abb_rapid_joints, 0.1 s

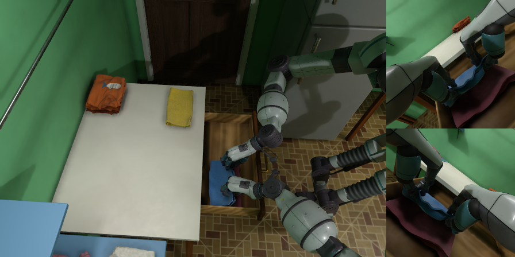R joints 79 28 -82 113 5 -74 75, 670 85 751, 24 6 -97, 94 22 25, 3, tips 21 44 153, 29 67 155, 6 67 155. L joints 87 64 -90 120 11 -45 75, 670 218 755, 23 -7 -97, -94 23 -24, 2, tips 24 -41 154, 34 -62 155, 6 -65 154. Torso joints 416. Base. Camera 817 755 1963, 3 -59 -81, -100 -7 1
T_ROB_R: MoveAbsJ [79.4,28.5,-82.2,112.9,4.8,-74.2,74.7], vmax, fine, tool0;
T_ROB_R: g_MoveTo 3.3;
T_ROB_R: Set_thumb [21.4,43.5,153.0];
T_ROB_R: Set_index [29.4,67.3,154.9];
T_ROB_R: Set_middle [6.0,67.1,154.6];
T_ROB_L: MoveAbsJ [86.7,64.3,-89.6,120.3,11.2,-45.3,75.2], vmax, fine, tool0;
T_ROB_L: g_MoveTo 2.2;
T_ROB_L: Set_thumb [23.8,-40.9,154.2];
T_ROB_L: Set_index [34.5,-62.4,155.0];
T_ROB_L: Set_middle [6.2,-64.6,154.5];
Set_torso [415.6];
Set_base [0.0,0.0,0.0];

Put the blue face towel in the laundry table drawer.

T_ROB_R: MoveAbsJ [78.3,28.4,-82.5,113.2,4.6,-74.8,74.8], vmax, fine, tool0;
T_ROB_R: g_MoveTo 0.0;
T_ROB_R: Set_thumb [24.3,70.7,142.5];
T_ROB_R: Set_index [28.9,48.3,146.4];
T_ROB_R: Set_middle [6.7,58.3,150.3];
T_ROB_L: MoveAbsJ [85.2,64.6,-89.7,120.7,10.4,-45.0,75.9], vmax, fine, tool0;
T_ROB_L: g_MoveTo 0.0;
T_ROB_L: Set_thumb [25.0,-72.2,142.2];
T_ROB_L: Set_index [28.1,-42.9,146.3];
T_ROB_L: Set_middle [6.7,-56.0,150.2];
